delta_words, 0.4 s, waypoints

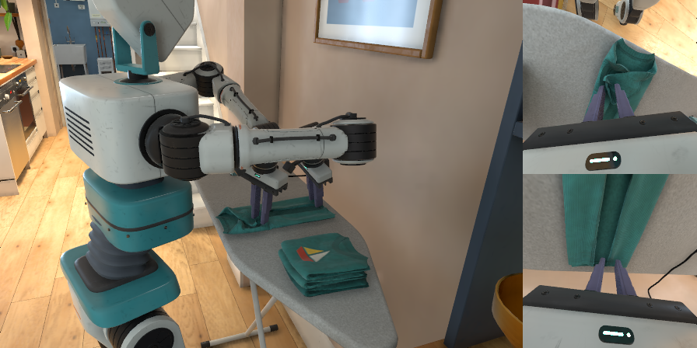R 182 527 1092, 16 91 37, -44 -27 86, 24. L 7 520 963, -4 98 21, -76 -17 63, 24. Base. Camera 1434, 1 38 93, 100 -2 0

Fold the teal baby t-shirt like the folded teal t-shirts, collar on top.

R right 3 up 8 near 7 tipaway 0 L right 5 up 10 near 4 tipnear 3 cw 2 tipright 3 B500500500
